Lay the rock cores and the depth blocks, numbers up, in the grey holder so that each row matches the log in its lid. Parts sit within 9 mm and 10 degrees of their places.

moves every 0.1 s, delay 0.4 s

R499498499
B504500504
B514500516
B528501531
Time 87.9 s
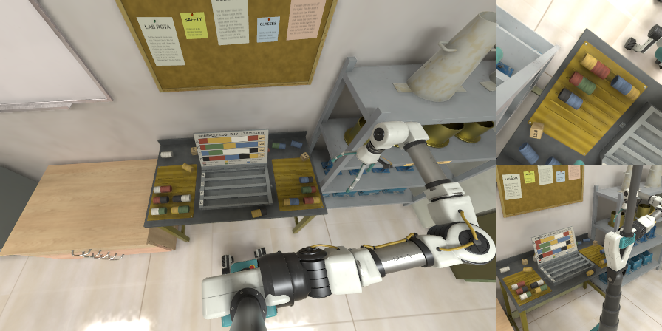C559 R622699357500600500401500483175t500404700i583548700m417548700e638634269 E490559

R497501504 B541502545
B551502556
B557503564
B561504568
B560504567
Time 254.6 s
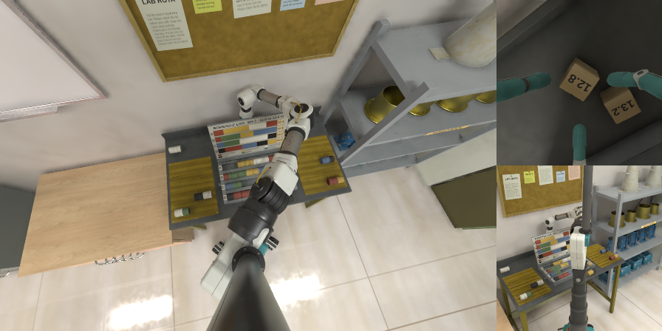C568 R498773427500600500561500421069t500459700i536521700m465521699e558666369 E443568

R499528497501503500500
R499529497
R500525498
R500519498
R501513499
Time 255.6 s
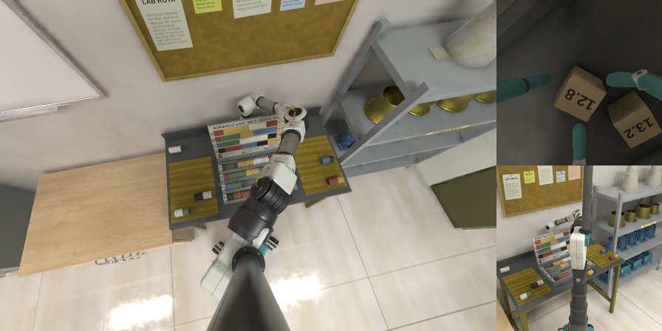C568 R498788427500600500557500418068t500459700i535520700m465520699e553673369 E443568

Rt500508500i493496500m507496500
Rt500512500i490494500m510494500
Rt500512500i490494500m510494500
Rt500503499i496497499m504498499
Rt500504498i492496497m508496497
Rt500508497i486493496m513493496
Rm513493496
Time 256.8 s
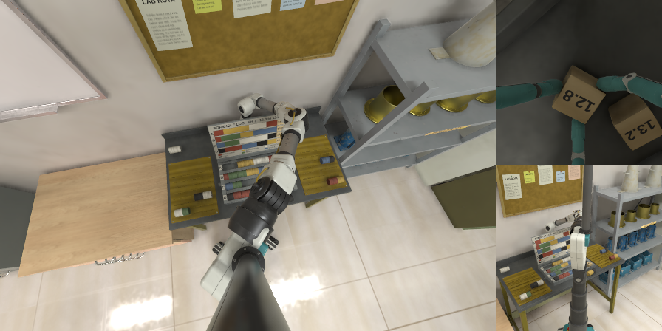C568 R498788427500600500556500417043t500473698i525513699m474513699e553673369 E443568

R502443500500505500500
R504436500500510500500
R507433501500515499500
R509432501500520499500
R510432502500523498500
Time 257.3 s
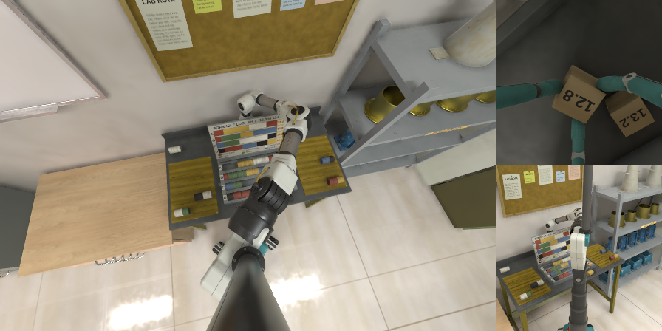C568 R498780427500600501556501417043t500473698i526513699m474513699e556669369 E443568

R511432502501525498500
R512433502501526498500m514495497
R512433500502526498500
R513433496502526498500
R514434491503526498500
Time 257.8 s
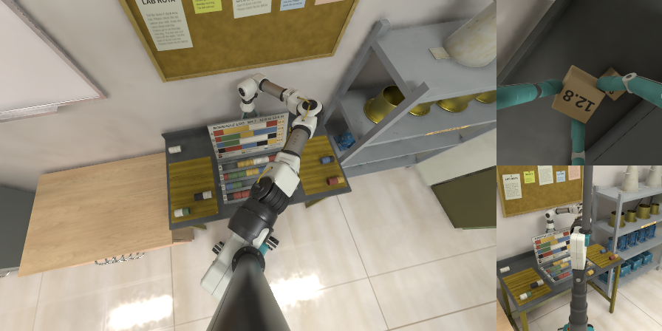C568 R500752428501600501536501407043t500473698i526513699m474513699e563657367 E443568

R516436482503525499500e516483489
R518441473504523499500e523482483
R520452461505519499500e530475475
R522466451505516499500t500506499i486495496m514495496e534468468
R526485446504514500500e537466461
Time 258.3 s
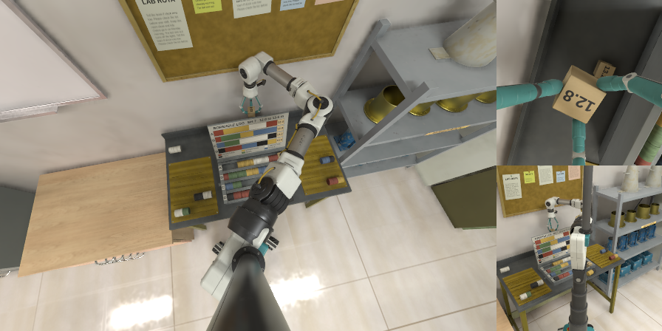C568 R506724428505600503498503400043t500474698i526513699m475514699e568649364 E443568

R529503445502514501500e537470457
R532521449500514502500
R533533454498514502500
R533541460497514502500
R532545464497515502500
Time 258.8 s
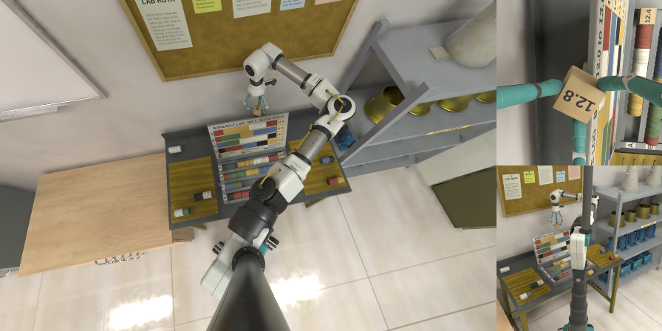C568 R516706411507599510468511406043t500474698i526513699m475514699e584634348 E443568

R532548466498517503500e517495473
R531549468499519503500e515498476
R531550468499521503500e513500479
R531550469499523502500e510500483
R531550470499525502500e509503486
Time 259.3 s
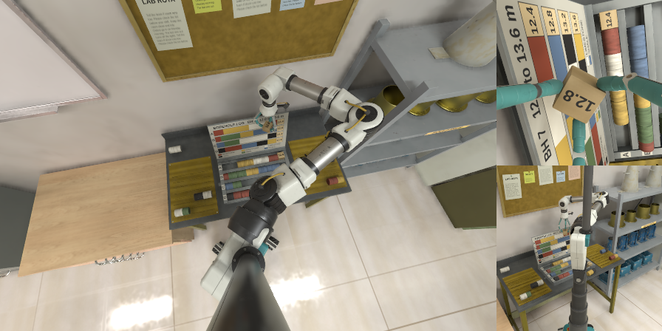C568 R530722393506600506448509415043t500474698i526513699m475514699e594627334 E443568

R530550470499526502500e507505490
R530550470499527503500
R530550471499527503500i485496497
R528547473499526502500
R525542476499524502500
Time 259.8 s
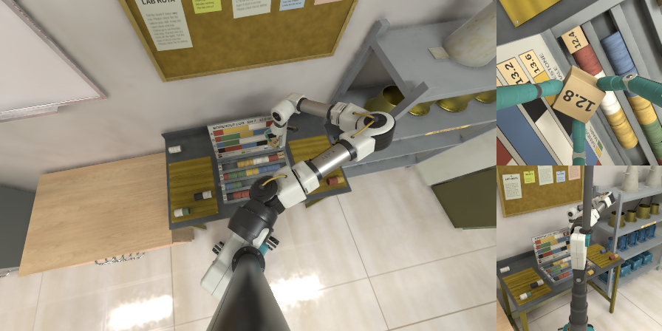C568 R542742381504600503425505434043t500474698i526513699m475514699e598626327 E443568

R519533481499519501500
R513523487499514501500e502511502
R507512493e502509501
hold
hold
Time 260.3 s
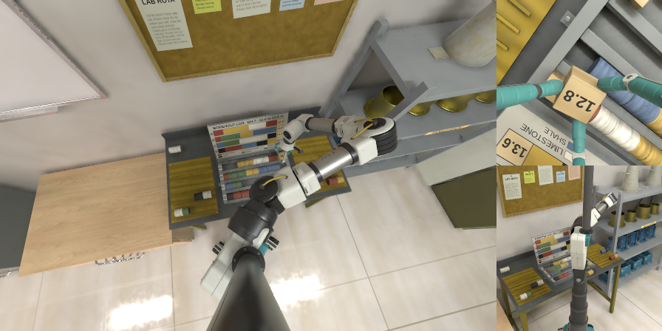C568 R554764370501600501405501468043t500474698i526514699m475514699e600628324 E443568

hold
hold
hold
R498499499
R497499500
hold
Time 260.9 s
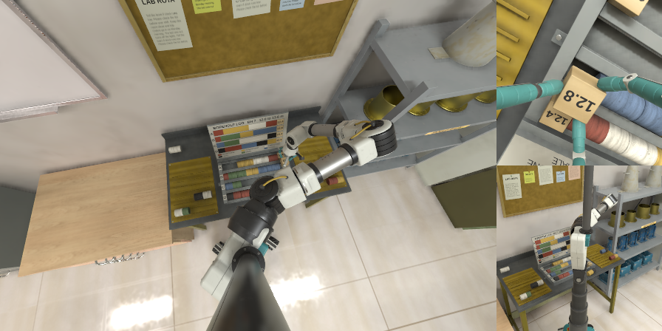C568 R558770366500600500402500480043t500474698i526514699m474514699e601630324 E443568

Ri485494496m515496496
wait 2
R499504499500501500500
R499510499499501501500
R499518499
R499523499
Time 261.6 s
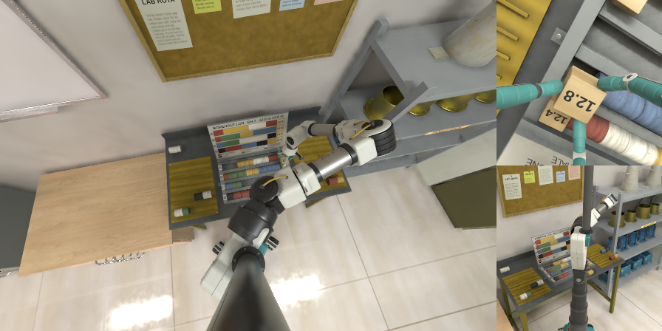C568 R558770367500600500402500480043t500474698i526514699m475515699e601631324 E443568

R499524499
R499523499e495517515
R499519499
R499516498
R499511499
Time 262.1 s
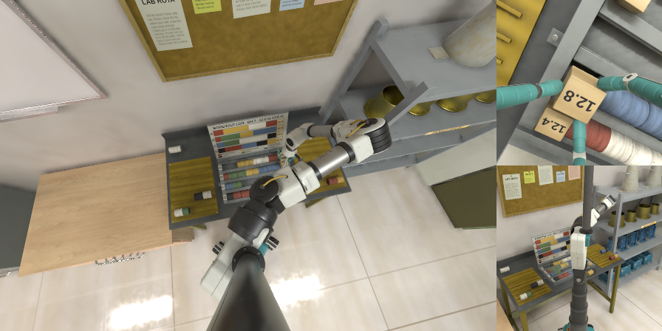C568 R558777366499600499402499480043t500474698i526514699m475515699e600633327 E443568

R499508499t500505499i484495496m515495496
R498504499
hold
hold
hold
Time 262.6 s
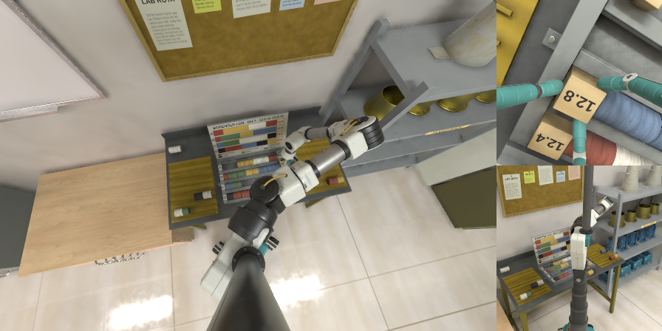C568 R558784366499600499402499480043t500474698i526514699m475515699e598638332 E443568

hold
Ri484496496
Rt500502499i492498498m507497498
Rt500499500i500499500m501500500
Ri501500500m499501500
Rt500499500i501501500m499501500
Rt500498500i501501500m499501500
Rt500497500i502502500m498501500
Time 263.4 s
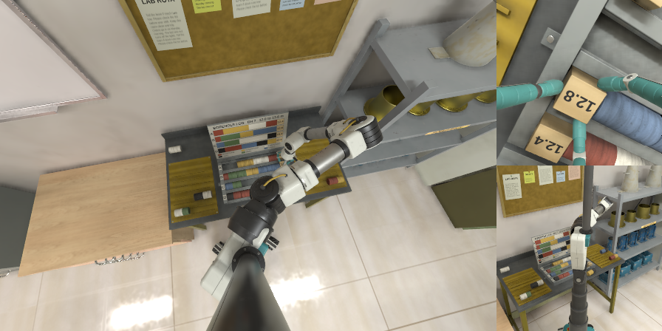C568 R558785366499600499402499480044t500474698i526514699m474515699e597639333 E443568

Rt500493501i504503500m496503500
Rt500493501m496502500
hold
hold
R499495499t500499500
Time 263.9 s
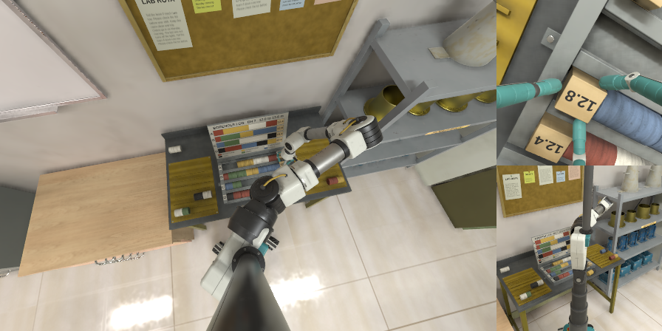C568 R558785366499600499402499480050t500471698i528515699m472516699e597638333 E443568

R499489499
R499478499
R499466499e509486480
R497460498e510484476
R494461496500499500500
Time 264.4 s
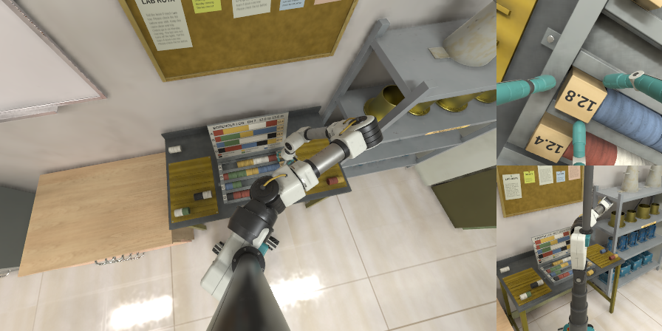C568 R558785366499600499402499480060t500464699i532518699m469518699e597638333 E443568

R484468491500496500500
R469476485500491500500
R454484478500487500500e494498512
R445490473500484500500e490506521
R440495471500483500500e487513529
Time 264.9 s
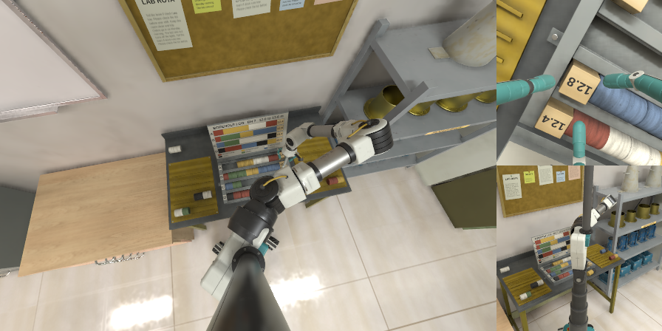C568 R557772366499600499402499480060t500464699i532518699m468518699e600632325 E443568

R439498469500482500500e483518535
R438499469500482500500e480524539
R438500469500482500500
R438500469500483500500
R439501469500483500500
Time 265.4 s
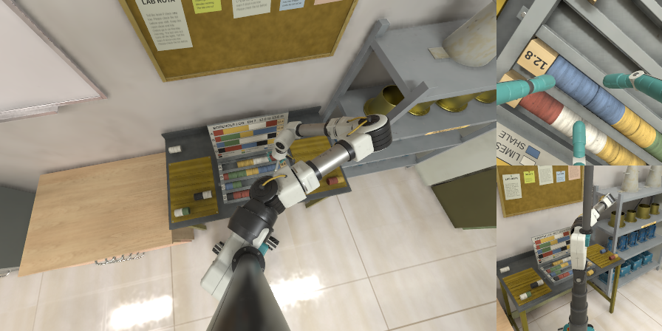C568 R537765356499600499408499460060t500464699i532518699m468518699e596632333 E443568

R438501469500482500500
R439501469500482500500
R439501468500482500500
R439501468500482500500
R439502468500482500500
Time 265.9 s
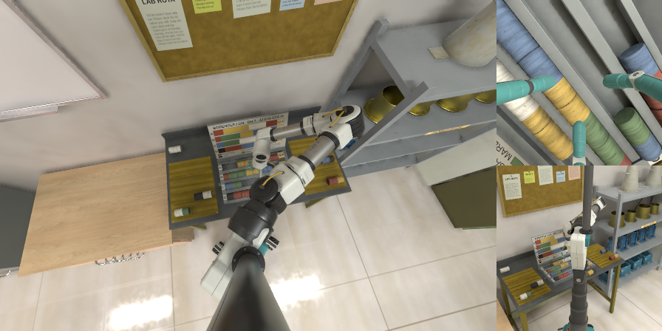C568 R511766343499600499422499437060t500464699i532518699m468518699e582646353 E443568

R439502468500482500500
R439502468500483500500e423533525
R439502468500483501500
R439502468501482501500
R440503468501482501500
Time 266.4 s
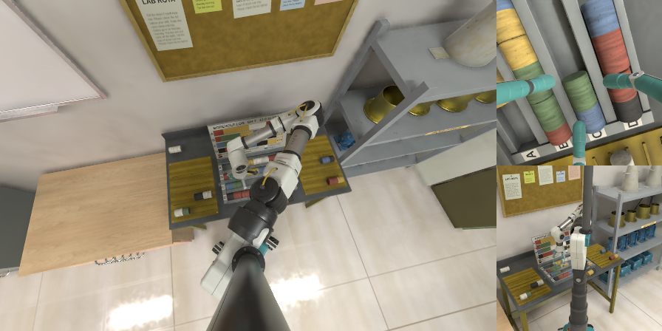C568 R487767331500600499440499420060t500464699i532518699m468518699e560661369 E443568

R441503468501482500500
R440503468500483500500e427518494
R440504468500482500500e429515489
R440505468500482501500e432511485
R441505468500482501500
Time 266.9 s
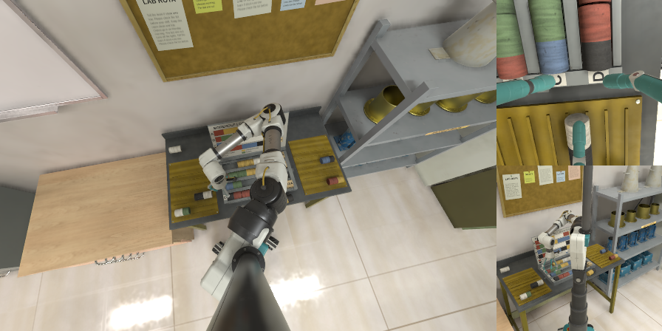C568 R459769317500600500465500406060t500464699i532518699m468518699e518677376 E443568

R441505469500483501500
R441506469500483500500
R440507469500482500500
R442506469500483501500
R447506471500484501500
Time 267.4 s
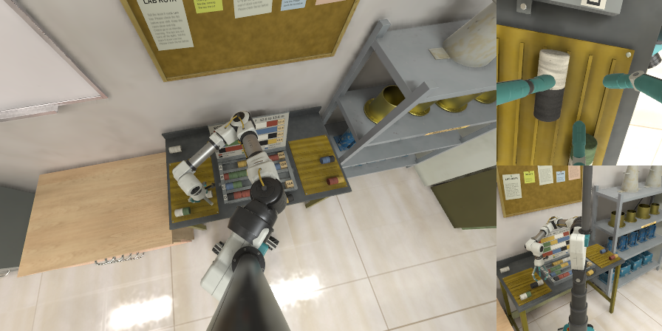C568 R433771304500600500491500400060t500464699i532518699m468518699e487683369 E443568

R456504476500487501500
R468503482500490501500
R480502489500494501500e485498489
hold
hold
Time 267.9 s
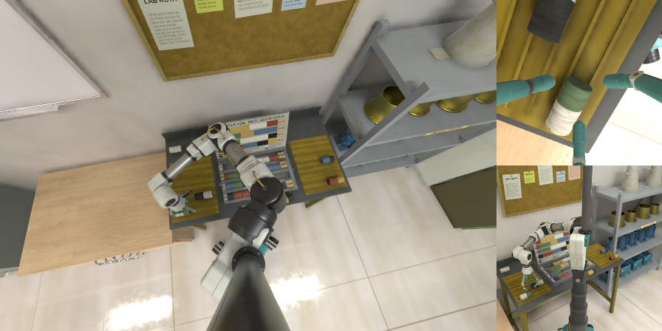C568 R411774293501600500514500401060t500464699i532518699m468518699e468686359 E443568

hold
R500499499
hold
R500500498t500497500i503502500m497502500
R501505498501501501500t500493500i506504500m494504500
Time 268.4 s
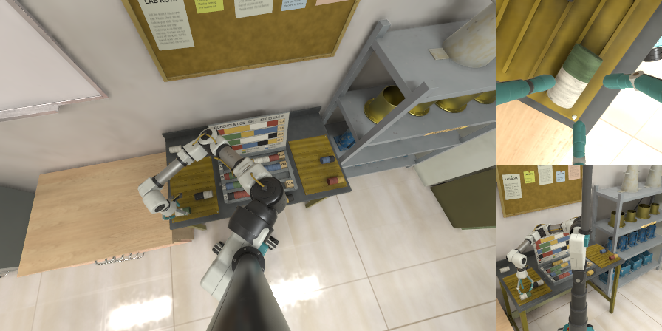C568 R402775289501600500523500403060t500464699i532518699m468518699e461686353 E443568

R501512498501502501500
R501522498500503500500
R501529499500502500500
R501530499
R501526499
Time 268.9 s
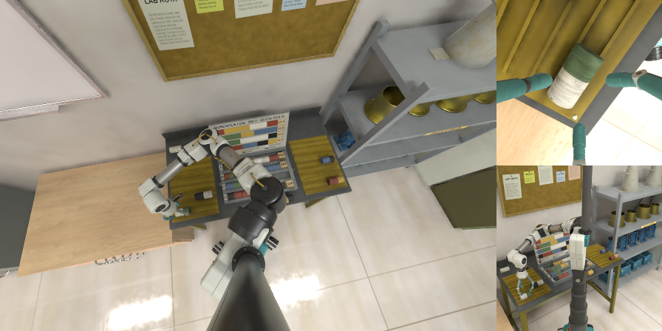C568 R402777289500600500522500403072t500457699i537521699m464521699e461687353 E443568

R500519499
R500513498
R500507498
hold
hold
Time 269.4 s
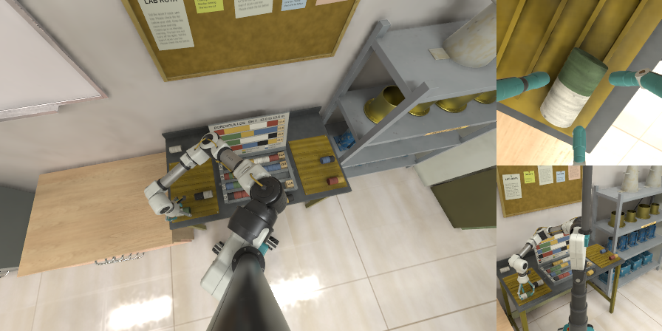C568 R402788289500600500521500402073t500457699i537522699m463522699e462692351 E443568

hold
hold
hold
R501499499
R502499498
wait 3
Rt500502500i498499500m502499500
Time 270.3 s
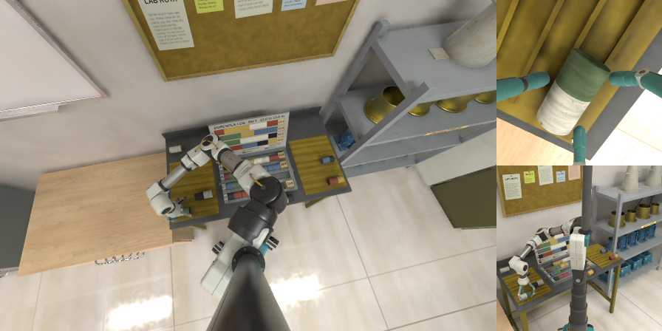C568 R402790289500600500521500402073t500457699i537522699m463522699e462694350 E443568

Rt500508500i493496500m507496500
Rt500512500i490494500m510494500
Rt500512500i490494500m510494500
Rt500502500i497498500m502498500
Rt500508497i491493497m508494497
Rt500516496i483488495m517489495
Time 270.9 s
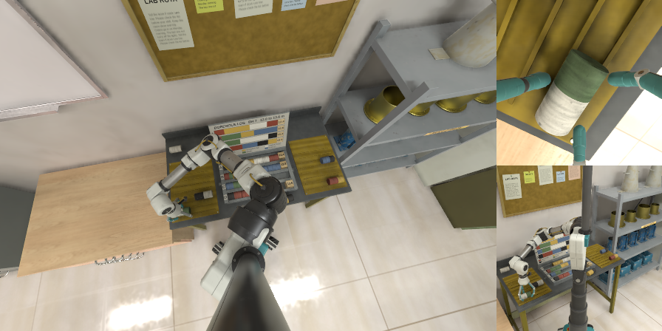C568 R403790289500600500521500402068t500460699i535520699m465520699e462694350 E443568

Rt500518495i482487494m518488494
R500498499t500522495i484486495m515486496
R500492499t500523495i489485496m509486497
R500483499t500520496i490484496m508485497
R500468499i491483496m508484496
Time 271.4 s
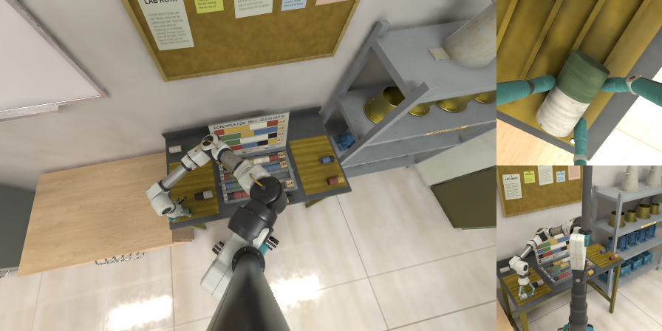C568 R403790289500600500521500402050t500465699i524517698m476517698e462694350 E443568

R501457499
R505454501500496500500i493483496m507484496
R512460504500490500500
R522469510500481500500
R531478514500472500500t500522495i494483496m506484496
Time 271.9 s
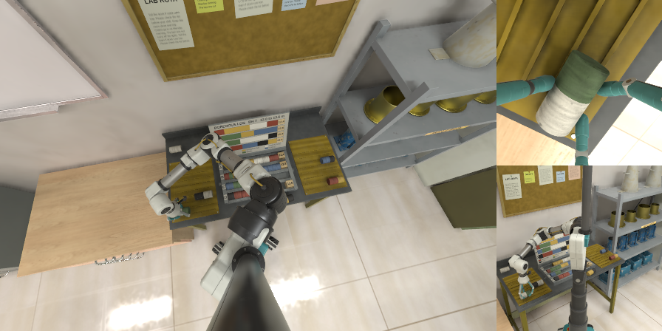C568 R403786289500600500521500402045t500464699i521516698m479515698e462692351 E443568

R538486518500466500500e529482526
R541491520500463500500i495483497m505484497e533481527
R542494521500462500500
R543495521500461499500i496483497m503484497
R543496521500461499500
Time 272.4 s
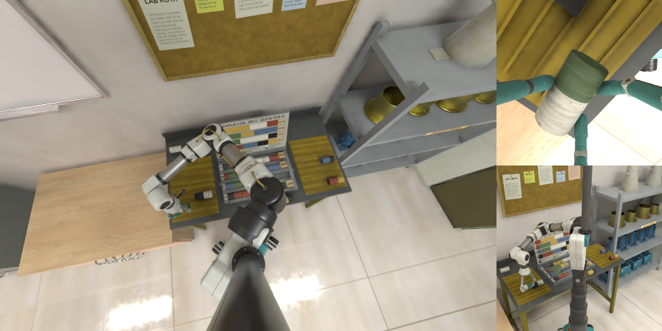C568 R411770293499600500544500410045t500464699i521514698m479514698e469682361 E443568

R543496521500461499500
R543496521500461500500
R543496521500461500500
R543497521500461500500e547483516
R543498521500461500500e549483514
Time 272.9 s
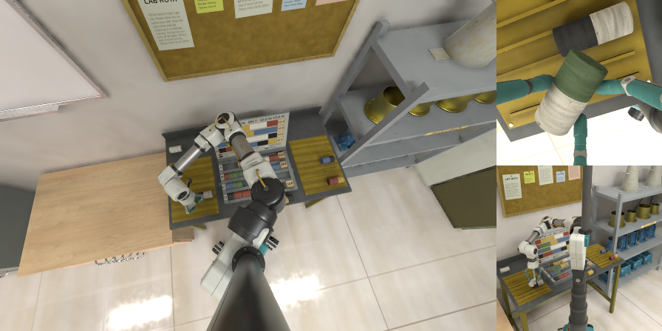C568 R429769302500600499586500448046t500463699i522514698m479514698e485675371 E443568

R542497521500460500500e552484512
R543498520500460500500e555484510
R543498520499461500500e557483507
R543498520499461500500
R542498521500461500500
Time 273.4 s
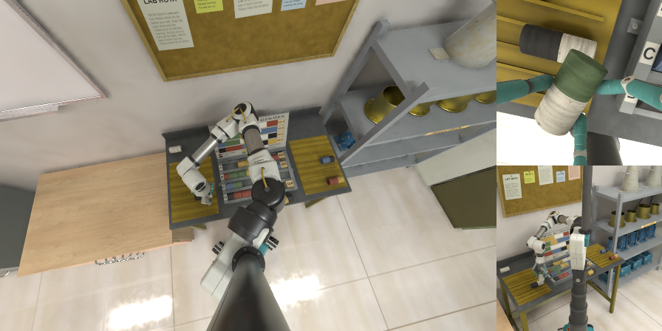C568 R445768311500600498600500498046t500463699i522514698m479514698e500670376 E443568

R542499521500461501500
R543500520500460501500
R543501520500460500500
R543501520500460500500
R542502521499461500500
